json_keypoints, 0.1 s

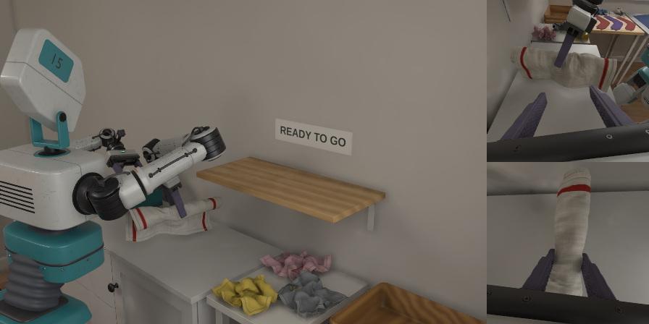R 475 -118 158, 34 -7 -94, -38 -92 -7, 50. L 496 82 216, -21 -81 -55, -98 14 17, 85. Base. Camera -827 -1206 839, 81 51 -29, 53 -85 -1
{"right": {"points": [434.5, -108.9, 270.1, 488.6, -85.5, 159.9, 461.7, -149.7, 155.1]}, "left": {"points": [521.0, 178.4, 282.9, 444.9, 88.9, 225.1, 547.4, 74.6, 207.6]}, "base": [0.0, 0.0, 0.000]}

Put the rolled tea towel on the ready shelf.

{"right": {"points": [435.0, -105.9, 283.8, 488.1, -85.2, 174.0, 465.0, -140.6, 168.9]}, "left": {"points": [520.8, 178.2, 282.9, 444.7, 88.7, 225.1, 547.2, 74.4, 207.5]}, "base": [-0.1, 0.0, 0.000]}
